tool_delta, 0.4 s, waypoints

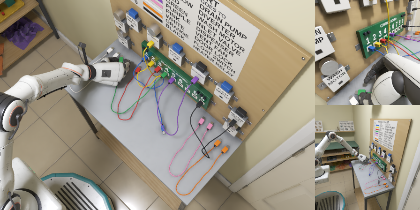R -193 1327 773, 14 71 69, 97 5 -24, 15, tips 22 41 176, 26 92 178, 5 62 105, -14 57 94, -30 55 85. Base. Camera 1368, -1 92 38, 100 1 0

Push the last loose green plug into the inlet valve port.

R497499516516499489499i501500500m500500500r500500500l500500500 B500500500
